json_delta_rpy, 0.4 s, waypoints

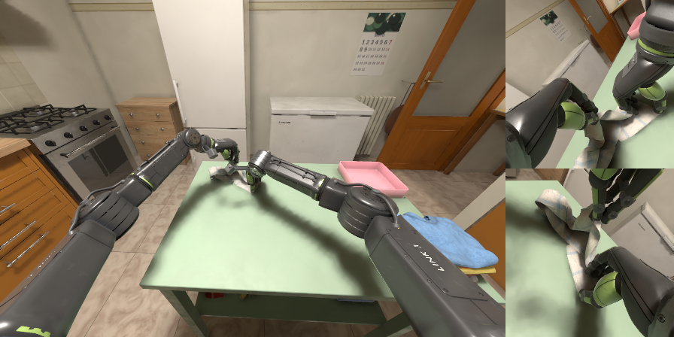R 658 23 823, 3 0 -100, 98 20 3, 30, tips 15 24 125, 21 69 125, 4 69 125, -13 70 122, -28 72 110. L 712 94 914, 23 -25 -94, -64 69 -35, 0, tips 15 -39 125, 22 -51 126, 7 -50 126, -13 -47 122, -28 -49 109. Base. Camera 112 3 1309, 81 2 -58, 2 -100 0

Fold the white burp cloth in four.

{"right": {"position": {"x": 0.0, "y": 2.0, "z": -6.0}, "rotation": {"roll": 0.0, "pitch": 0.5, "yaw": 0.0}, "thumb": {"thumb_x": 0.1, "thumb_y": -0.2, "thumb_z": 0.0}, "index": {"index_x": 0.0, "index_y": 0.1, "index_z": 0.0}, "middle": {"middle_x": 0.0, "middle_y": -0.1, "middle_z": 0.0}, "ring": {"ring_x": 0.0, "ring_y": -0.1, "ring_z": 0.0}, "little": {"little_x": 0.1, "little_y": -0.2, "little_z": 0.0}}, "left": {"position": {"x": -0.2, "y": 0.2, "z": -0.3}, "grip": 0.01, "thumb": {"thumb_x": 5.4, "thumb_y": -43.9, "thumb_z": -25.6}, "index": {"index_x": -2.9, "index_y": 23.6, "index_z": -12.5}, "middle": {"middle_x": -1.9, "middle_y": 12.0, "middle_z": -6.4}, "ring": {"ring_x": 0.0, "ring_y": 0.1, "ring_z": 0.0}, "little": {"little_x": 0.6, "little_y": -0.3, "little_z": -0.1}}, "base": {"forward": 0.1, "left": 0.8, "turn_left": 0.0}}
